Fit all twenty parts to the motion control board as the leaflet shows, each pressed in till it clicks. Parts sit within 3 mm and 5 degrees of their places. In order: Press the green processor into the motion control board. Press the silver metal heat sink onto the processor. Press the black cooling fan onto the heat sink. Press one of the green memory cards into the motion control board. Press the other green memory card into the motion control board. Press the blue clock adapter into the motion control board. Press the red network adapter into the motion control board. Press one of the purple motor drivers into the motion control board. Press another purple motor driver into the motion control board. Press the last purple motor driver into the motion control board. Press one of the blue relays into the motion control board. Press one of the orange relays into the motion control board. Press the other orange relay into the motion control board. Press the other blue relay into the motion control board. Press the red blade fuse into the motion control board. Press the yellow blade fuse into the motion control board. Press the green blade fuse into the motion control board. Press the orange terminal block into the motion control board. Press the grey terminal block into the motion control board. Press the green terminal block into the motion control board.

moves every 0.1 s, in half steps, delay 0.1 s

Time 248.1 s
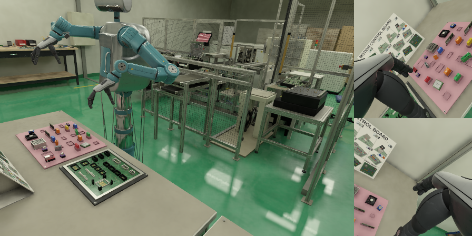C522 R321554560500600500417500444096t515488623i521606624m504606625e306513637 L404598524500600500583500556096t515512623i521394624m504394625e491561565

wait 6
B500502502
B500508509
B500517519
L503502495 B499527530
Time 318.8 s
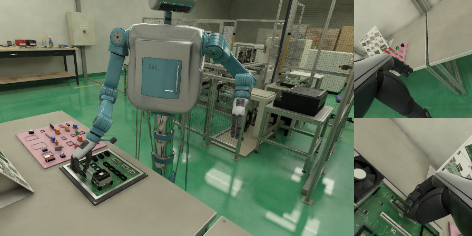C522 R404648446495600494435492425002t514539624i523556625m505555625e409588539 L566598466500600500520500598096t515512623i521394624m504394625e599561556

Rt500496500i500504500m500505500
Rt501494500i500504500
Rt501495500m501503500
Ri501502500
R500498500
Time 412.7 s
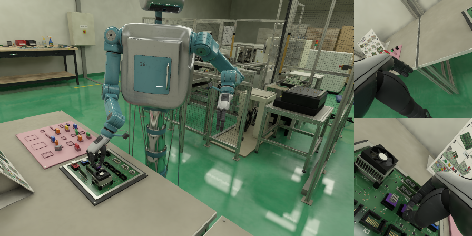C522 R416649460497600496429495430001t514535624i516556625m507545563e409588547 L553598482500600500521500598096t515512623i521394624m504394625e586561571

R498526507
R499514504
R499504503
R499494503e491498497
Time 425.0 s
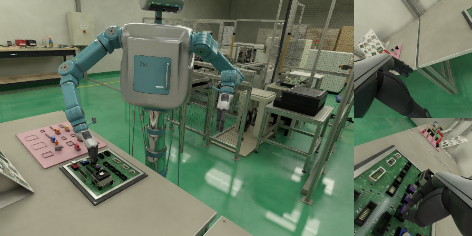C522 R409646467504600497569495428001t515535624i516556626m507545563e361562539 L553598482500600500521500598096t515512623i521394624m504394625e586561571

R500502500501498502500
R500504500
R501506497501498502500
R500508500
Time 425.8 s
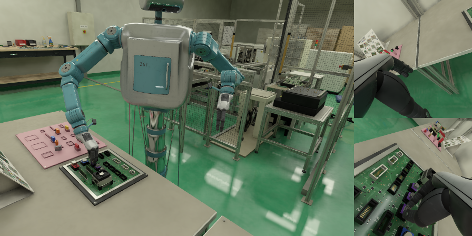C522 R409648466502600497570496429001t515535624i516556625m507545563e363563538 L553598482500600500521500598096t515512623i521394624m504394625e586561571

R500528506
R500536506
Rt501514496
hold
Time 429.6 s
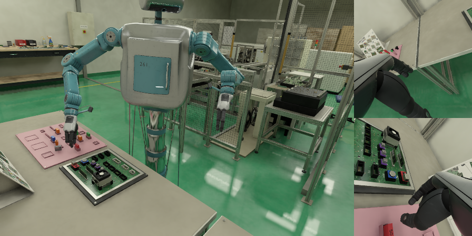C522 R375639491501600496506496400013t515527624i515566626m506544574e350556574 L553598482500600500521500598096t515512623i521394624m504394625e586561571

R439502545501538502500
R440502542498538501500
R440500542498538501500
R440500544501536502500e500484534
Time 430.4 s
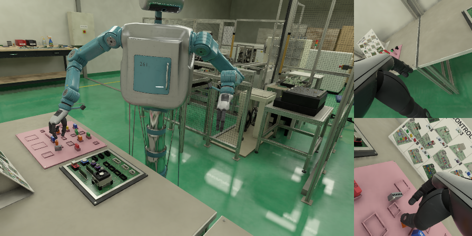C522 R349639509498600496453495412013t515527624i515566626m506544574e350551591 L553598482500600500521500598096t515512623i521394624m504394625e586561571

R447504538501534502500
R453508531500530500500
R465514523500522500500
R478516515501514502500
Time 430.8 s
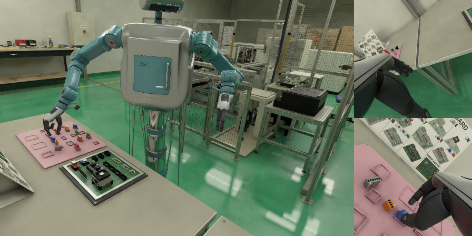C522 R338641517497600496433495426013t515527624i515566626m506544574e352551596 L553598482500600500521500598096t515512623i521394624m504394625e586561571

R490512509
R497504503
hold
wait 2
R501514497499502498500
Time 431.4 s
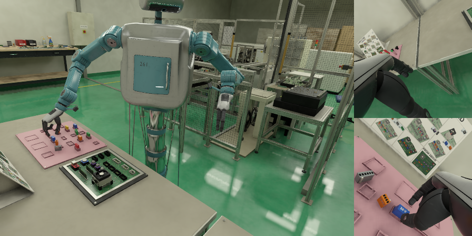C522 R336643519496600497430495428013t515527624i515566626m506544574e353553597 L553598482500600500521500598096t515512623i521394624m504394625e586561571

R501526497
R499526498
R499518498e505512494
Re501504496
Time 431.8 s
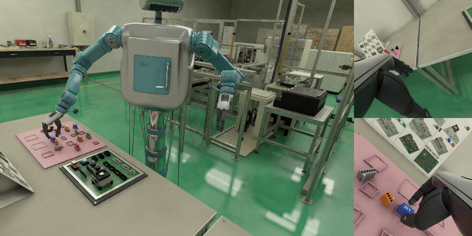C522 R336646518497600497430495429013t515527624i515566626m506544574e355556596 L553598482500600500521500598096t515512623i521394624m504394625e586561571

hold
hold
Rt500503500i500495500
Rt500506500i500493500
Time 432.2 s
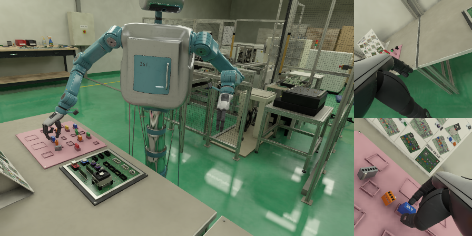C522 R336648518497600497430495429013t515527624i515566626m506544574e356557596 L553598482500600500521500598096t515512623i521394624m504394625e586561571

Ri500493500
Rt500505500i501493499
Rt500504500i501493500
Rt500502499i500496499
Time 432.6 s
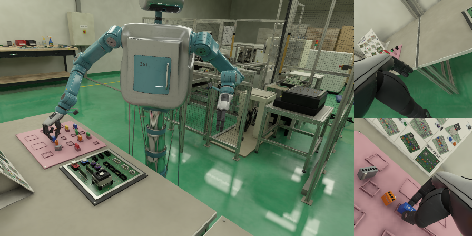C522 R336648518497600497430495429004t515533625i516559626m506544574e355557596 L553598482500600500521500598096t515512623i521394624m504394625e586561571

Rt501506498i502492497m500500499
Rt501511496i502487494m500500497
R501502502t501514496i502487494
Rt501515496i502486495m500500497
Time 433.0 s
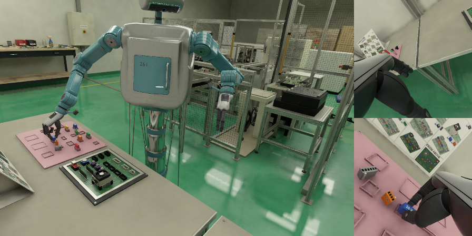C522 R336648518497600497430496429002t515533624i516556626m506544572e355557596 L553598482500600500521500598096t515512623i521394624m504394625e586561571

Rm500500497
Rm500500497
Ri503485494m500500497
hold
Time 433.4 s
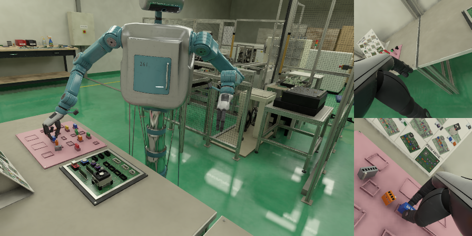C522 R336648518497600497430495429001t515534624i516557626m506544569e356557596 L553598482500600500521500598096t515512623i521394624m504394625e586561571

R500494500m500500497
R500484500
R505468496m500500497
R517456488
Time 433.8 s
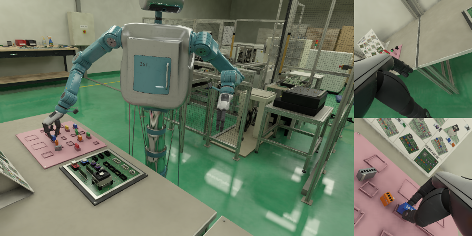C522 R336645518497600497430495429002t515534624i517556626m506544566e355555596 L553598482500600500521500598096t515512623i521394624m504394625e586561571

R545458471t502513496m500501498
R573468452
R589482443e523550472
R594492439e532564463
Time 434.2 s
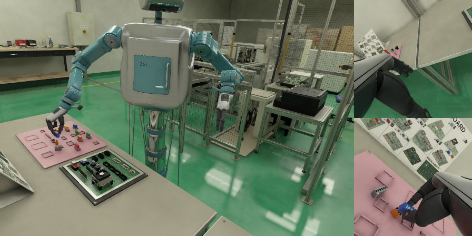C522 R347637511497600497430495429002t515534624i517556626m506545563e354555595 L553598482500600500521500598096t515512623i521394624m504394625e586561571

R596498438e543572457
R596500438e550572453
R595498436e557568447
R595500436e561564441
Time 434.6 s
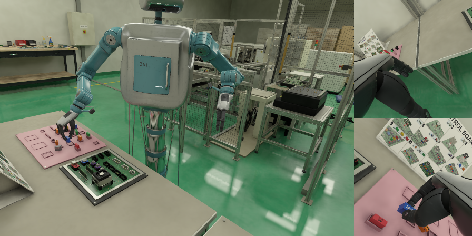C522 R365637500497600497430495429002t515534624i517556626m506545563e363570586 L553598482500600500521500598096t515512623i521394624m504394625e586561571

R596500438e564556438
R596500438e566548435
R596500438e569542432
R596500438t503514496m500500499e571534432
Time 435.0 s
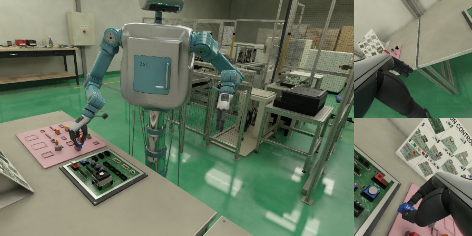C522 R388637484497600497430495429002t515534624i517556626m506545563e377582573 L553598482500600500521500598096t515512623i521394624m504394625e586561571

R596500438e573526431
R596500438e575518430
R596500438e575510430
R596498438e576502430
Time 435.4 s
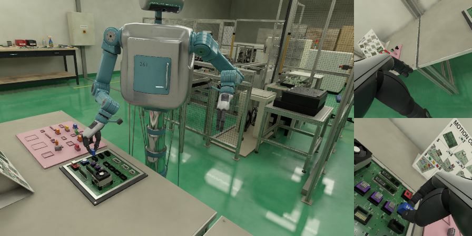C522 R409637471497600497430496429002t516534625i517556626m506545562e392588558 L553598482500600500521500598096t515512623i521394624m504394625e586561571

R596498438e576494430
R596500438
R596502438e570476423
R595504441499500498500e557462415
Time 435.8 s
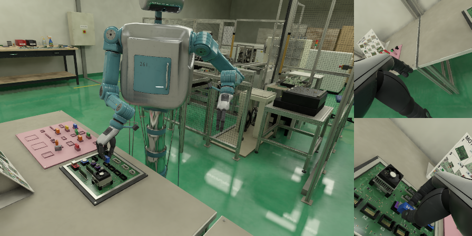C522 R429637458497600497430496429002t516534625i517556626m506545562e409587542 L553598482500600500521500598096t515512623i521394624m504394625e586561571

R584512446e550454419
R570520455e551452429
R545528471e539460450
R523528486e526472471
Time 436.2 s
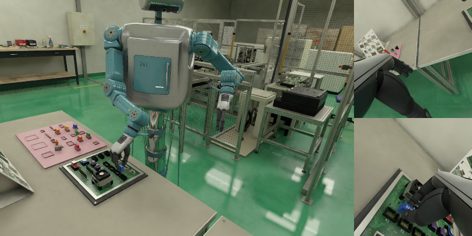C522 R446640447497600497430496429002t516534625i517556626m506545562e421578525 L553598482500600500521500598096t515512623i521394624m504394625e587561571

R507520496e511488488
hold
hold
hold
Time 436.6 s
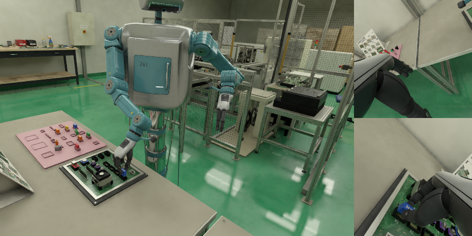C522 R448644446497600497430496429002t516534625i517556626m506545562e425574521 L553598482500600500521500598096t515512623i521394624m504394625e586561571

R498502501500496500500
R497502503500494500500
R497502503e486500496
R499502503e491494490
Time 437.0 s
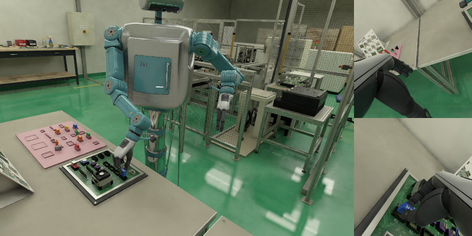C522 R448644446497600497431496428002t516534625i517556626m506545562e424575522 L553598482500600500521500598096t515512623i521394624m504394625e586561571

R500506500i501486495e497494490
R500508500e500496494
R500508500e502496493
R500508500e502494493
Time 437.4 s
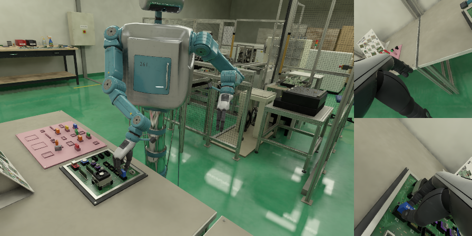C522 R448645446497600497431496427002t516534625i516557626m506545562e423573520 L553598482500600500521500598096t515512623i521394624m504394625e586561571

R500510500e502494493
R500508500e503496495
Re501500497
hold
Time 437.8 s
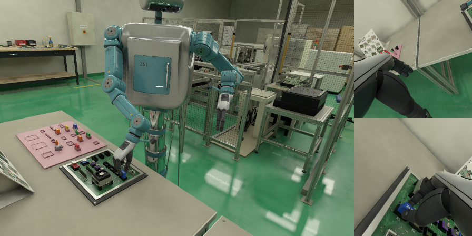C522 R448646446498600496431496427002t516534625i516557626m506545562e423572519 L553598482500600500521500598096t515512623i521394624m504394625e586561571

hold
R498506501
Rt502517493i503482493m500500501
R498510501t503528488i505472487
R498512501t504534483i507466481
R499518503i507465480e506494494
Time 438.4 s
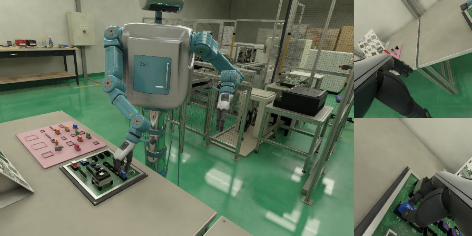C522 R448647446498600496431496427001t516535624i516556626m506545563e423572519 L553598482500600500521500598096t515512623i521394624m504394625e586561571

R497526505t504534483i507465480e508494491
R495532506503500501500e515494495
R497530505m500500499e518496498
R495530506
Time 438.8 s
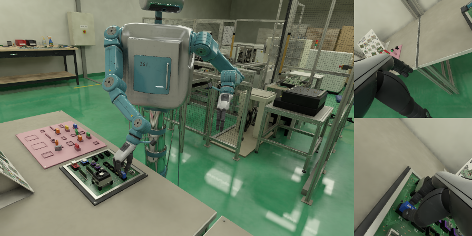C522 R448648446497600496432495427000t516536624i516557626m506545563e424571518 L553598482500600500521500598096t515512623i521394624m504394625e586561571

R495530506
hold
hold
R495516506t503525489i506472486
R495504506t501509498i502490497e482500495
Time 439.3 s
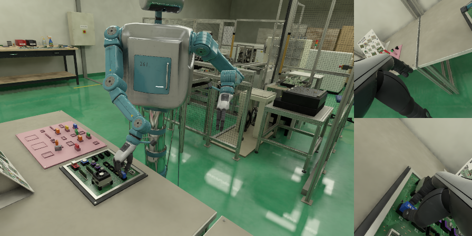C522 R448648446497600496432495427000t515536623i516557626m506545562e424570517 L553598482500600500521500598096t515512623i521394624m504394625e586561571

R495504506t500499500i500501500e486496494
R495502506t500499500i500501500
R492484509t499499499i499502499
R484466516t499501499i500499499e441498493
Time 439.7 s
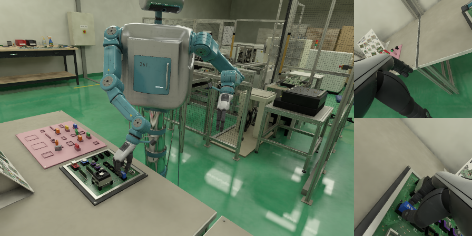C522 R448648447497600497432496427004t516534624i516559626m506545562e422570516 L553598481500600500521500598096t515512623i521394624m504394625e587561571

R461460537t500498500i500502500e406502502
R438468562t500492501i500508500m500500502
R425480576t500494501i499508500m500499507
R422492579i499505500m500499505
